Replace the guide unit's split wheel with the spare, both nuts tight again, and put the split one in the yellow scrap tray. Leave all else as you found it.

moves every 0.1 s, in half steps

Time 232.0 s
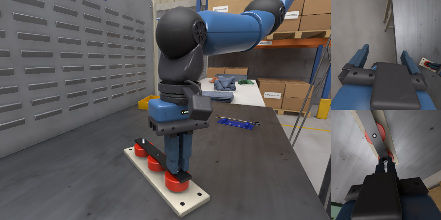C516 R510550318501600500596499530012e566474373 L577494243465586463423496564094e634504303

R500498500500612500500
R500498500500612500500
R500498500502604500500
R500498500502566500500
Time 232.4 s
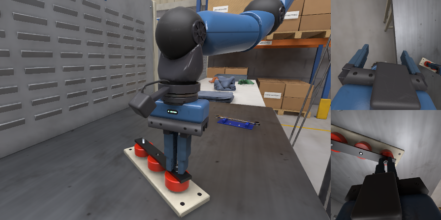C516 R510550318501600500586499448012e566474372 L577494244465586463423496564094e634504303

hold
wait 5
R500496500
hold
hold
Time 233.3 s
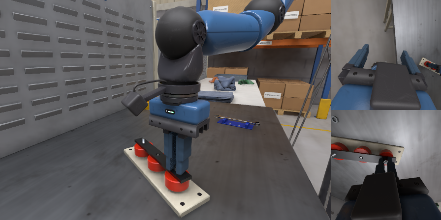C516 R510550318501600500580500440012e566474372 L577494243465586463423496564094e634504303

R502496500500500502510
R500496500500500502509
hold
hold
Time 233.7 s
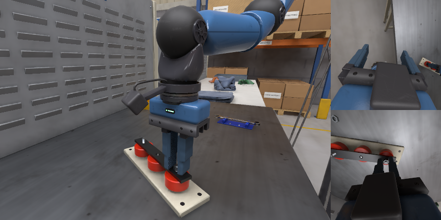C516 R510550318500600500580500440022e566474373 L577494243465586463423496564094e634504303

hold
hold
R502502500500474498500
R502500500500428498500
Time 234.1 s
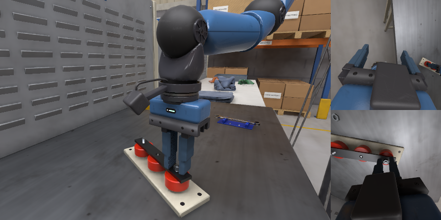C516 R510550318500600500585500447021e566474372 L577494243465586463423496564094e634504303

R500498500500398500500
R500500500500390500500
R500500500498388500500
R500498500498386500500
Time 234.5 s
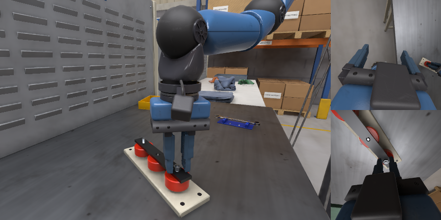C516 R510550318500600500596500526021e566474372 L577494243465586463423496564094e634504303

R502500502500386500500
R500500502500386500500
R500500500500388500500
R500498500500388500500
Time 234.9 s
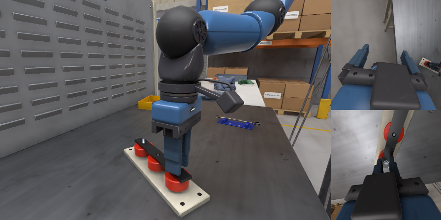C516 R510550319500600500542500591021e566474373 L577494244465586463423496564094e634504303

R502498500500388500500
R500500500500388500500
R500500500500386500500
R500498500500386500500
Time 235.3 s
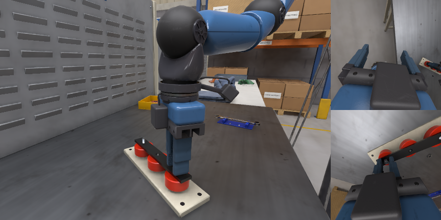C516 R510550318500600500457500590021e566474373 L577494243465586463423496564094e634504303

R500500500500388500500
R500500500500388500500
R502498500500386500500
R502498500500386500500
